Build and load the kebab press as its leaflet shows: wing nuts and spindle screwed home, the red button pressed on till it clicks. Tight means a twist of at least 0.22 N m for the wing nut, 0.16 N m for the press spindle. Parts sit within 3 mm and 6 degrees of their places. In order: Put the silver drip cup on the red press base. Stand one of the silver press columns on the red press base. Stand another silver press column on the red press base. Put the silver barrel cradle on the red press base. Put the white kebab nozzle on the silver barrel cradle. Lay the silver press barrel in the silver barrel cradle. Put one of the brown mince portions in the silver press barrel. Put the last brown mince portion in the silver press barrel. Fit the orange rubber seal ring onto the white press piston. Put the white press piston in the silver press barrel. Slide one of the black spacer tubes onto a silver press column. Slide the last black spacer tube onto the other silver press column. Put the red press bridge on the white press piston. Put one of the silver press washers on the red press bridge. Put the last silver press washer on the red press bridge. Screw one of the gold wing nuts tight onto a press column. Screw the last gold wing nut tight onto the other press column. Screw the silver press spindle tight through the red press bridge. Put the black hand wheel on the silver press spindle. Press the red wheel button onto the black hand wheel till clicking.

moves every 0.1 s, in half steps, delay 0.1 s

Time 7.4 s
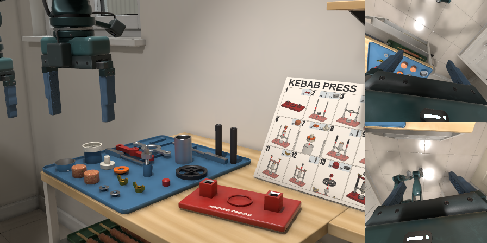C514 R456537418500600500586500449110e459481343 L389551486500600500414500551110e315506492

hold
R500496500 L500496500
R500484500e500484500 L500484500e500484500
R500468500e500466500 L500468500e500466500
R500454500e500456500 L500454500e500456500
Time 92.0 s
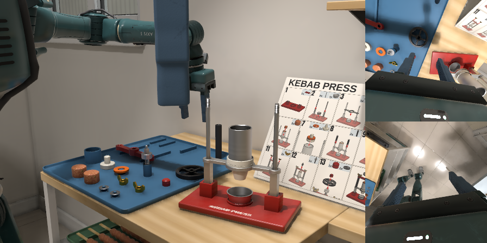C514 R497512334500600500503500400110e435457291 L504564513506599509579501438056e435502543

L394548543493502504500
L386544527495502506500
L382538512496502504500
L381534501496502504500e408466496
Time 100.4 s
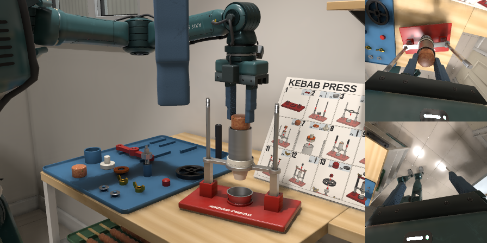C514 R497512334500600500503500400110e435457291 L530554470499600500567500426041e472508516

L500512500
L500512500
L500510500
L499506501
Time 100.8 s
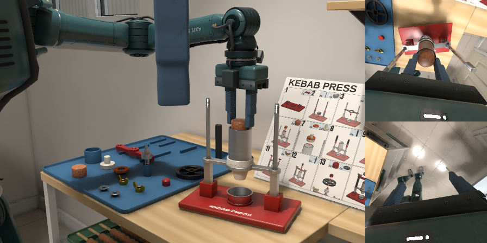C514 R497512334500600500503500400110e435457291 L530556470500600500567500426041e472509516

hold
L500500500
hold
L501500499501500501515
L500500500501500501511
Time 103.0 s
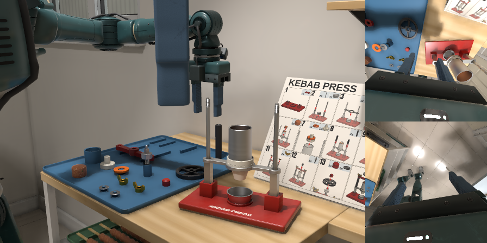C514 R497512333500600500503500400110e435457291 L510559506500600500571500429056e441506540

L438546592500498500500
L429546584500496500500
L420546576500496500500
L409544565500496500500
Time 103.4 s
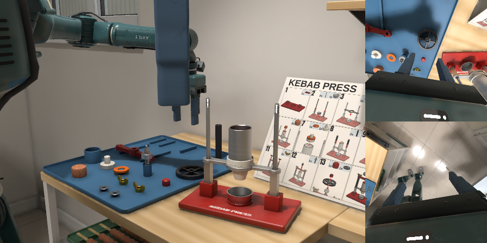C514 R497512334500600500503500400110e435457291 L495569525500600500572500431056e422502546

L400544551500496500500
L395540536
L390538520500498500500e421460494
L386536505500496500500e420460488
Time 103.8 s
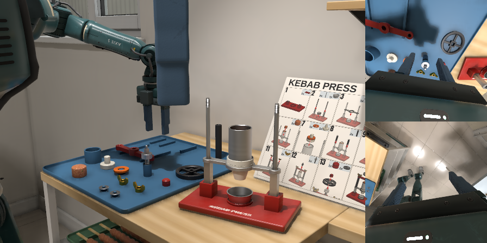C514 R497512334500600500503500400110e435457291 L476577535500600500574500433056e408494547

L384532492
L384528484499498501500
L385528479
L389524478
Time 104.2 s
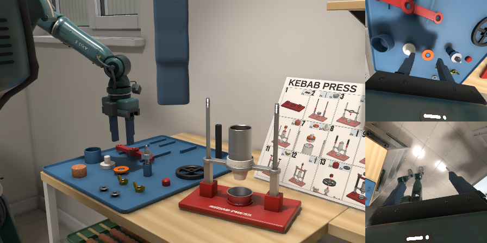C514 R497512334500600500503500400110e435457291 L450584534500600500575500434056e391485543

L397522478500498500500e454466473
L417522480e467478480
L441520480
L463518481
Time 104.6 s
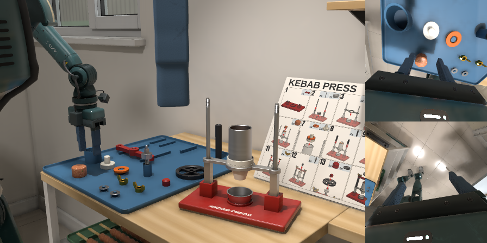C514 R496512333500600500503500400110e435457291 L429589529501600500576499435056e382477538

L483518484
L494514489
L498508493
L498504496
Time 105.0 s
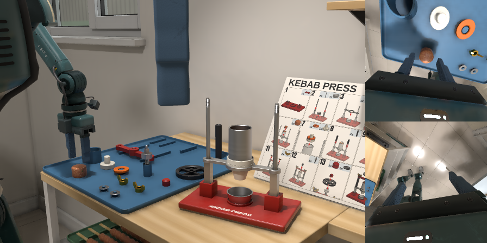C514 R497512334500600500503500400110e435457291 L423593525500600499576499435056e382477538

L498504496
hold
hold
hold
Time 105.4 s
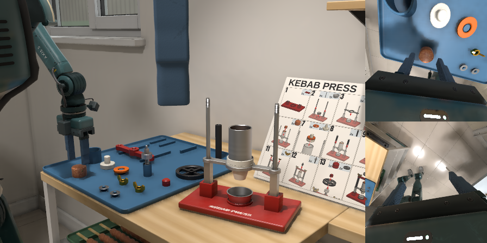C514 R497512334500600500503500400110e435457291 L423594525500600499576499435056e382478539

L500508497501498501500
L498516496
L500522497
L499526499499500501500
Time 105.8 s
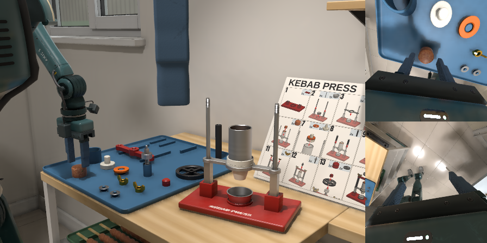C514 R497512334500600500503500400110e435457291 L423596524499600500577500436056e383479539

L499522499
L500514500
hold
hold
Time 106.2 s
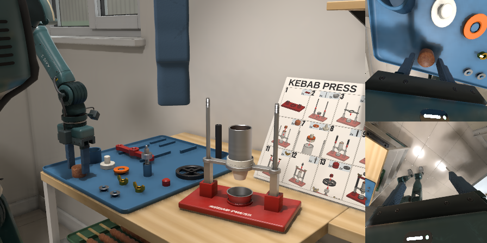C514 R497512334500600500503500400110e435457291 L423600524499600499577501436056e386482541

L500500500500500500482
hold
hold
hold
hold
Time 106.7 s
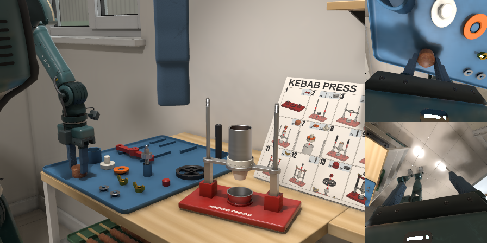C514 R497512334500600500503500400110e435457291 L423600524499600499577501436041e386483541

hold
L500484500500500500495
L500466503
L503450520
L512442536
